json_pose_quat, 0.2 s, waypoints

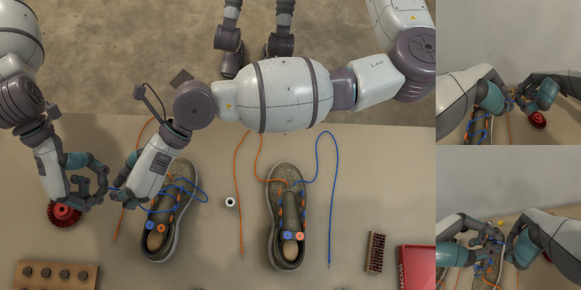R 884 -268 187, -2 68 -73, 98 -11 -14, 0, tips 24 48 133, 28 65 136, 8 56 79. L 881 -236 207, 24 -63 -74, -97 -10 -22, 0, tips 21 -45 153, 24 -71 155, 9 -54 93. Base. Camera 980 5 1023, -27 -6 -96, -16 99 -1
{"right": {"position": [0.884, -0.268, 0.187], "rotation": [0.287, -0.711, -0.600, -0.227], "gripper": 0.000, "thumb": [0.024, 0.048, 0.133], "index": [0.028, 0.065, 0.136], "middle": [0.008, 0.056, 0.079]}, "left": {"position": [0.881, -0.236, 0.207], "rotation": [0.153, 0.668, -0.652, 0.326], "gripper": 0.000, "thumb": [0.021, -0.045, 0.153], "index": [0.024, -0.071, 0.155], "middle": [0.009, -0.054, 0.093]}, "base": [0.000, 0.000, 0.000]}

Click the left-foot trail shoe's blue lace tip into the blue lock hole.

{"right": {"thumb": [0.025, 0.052, 0.131], "index": [0.029, 0.061, 0.134]}, "left": {"thumb": [0.021, -0.050, 0.153], "index": [0.025, -0.065, 0.155]}}
